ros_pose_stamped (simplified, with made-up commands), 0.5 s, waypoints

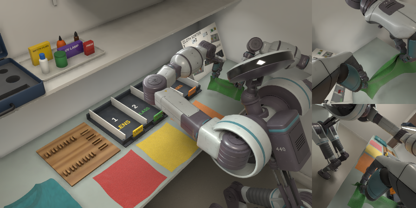R 406 -422 135, 0 3 -100, -4 100 3, 0, tips 23 45 151, 29 64 153, 5 56 153. L 576 -416 135, 0 -2 -100, -3 100 -2, 0, tips 19 -47 154, 30 -62 155, 5 -62 155. Base. Camera -192 963 1131, 53 -57 -63, -72 -69 2
right_pose: {position: {x: 0.4056, y: -0.4217, z: 0.1346}, orientation: {x: 0.021, y: -1.000, z: -0.013, w: 0.001}}
right_gripper: {position: 0.0000}
right_thumb: {thumb_x: 0.0229, thumb_y: 0.0449, thumb_z: 0.1507}
right_index: {index_x: 0.0289, index_y: 0.0645, index_z: 0.1527}
right_middle: {middle_x: 0.0051, middle_y: 0.0564, middle_z: 0.1526}
left_pose: {position: {x: 0.5758, y: -0.4161, z: 0.1352}, orientation: {x: 0.015, y: -1.000, z: 0.011, w: 0.002}}
left_gripper: {position: 0.0000}
left_thumb: {thumb_x: 0.0187, thumb_y: -0.0474, thumb_z: 0.1541}
left_index: {index_x: 0.0302, index_y: -0.0619, index_z: 0.1547}
left_middle: {middle_x: 0.0047, middle_y: -0.0618, middle_z: 0.1546}
base: {forward: 0.0000, left: 0.0000, turn_left: 0.000}

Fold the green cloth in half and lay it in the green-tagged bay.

right_pose: {position: {x: 0.4079, y: -0.3935, z: 0.1407}, orientation: {x: 0.016, y: -1.000, z: -0.009, w: 0.000}}
right_thumb: {thumb_x: 0.0236, thumb_y: 0.0613, thumb_z: 0.1447}
right_index: {index_x: 0.0288, index_y: 0.0527, index_z: 0.1476}
right_middle: {middle_x: 0.0061, middle_y: 0.0520, middle_z: 0.1501}
left_pose: {position: {x: 0.5784, y: -0.3873, z: 0.1404}, orientation: {x: 0.013, y: -1.000, z: 0.010, w: 0.002}}
left_thumb: {thumb_x: 0.0248, thumb_y: -0.0780, thumb_z: 0.1419}
left_index: {index_x: 0.0283, index_y: -0.0443, index_z: 0.1466}
left_middle: {middle_x: 0.0064, middle_y: -0.0521, middle_z: 0.1495}
base: {forward: 0.0000, left: 0.0002, turn_left: 0.000}
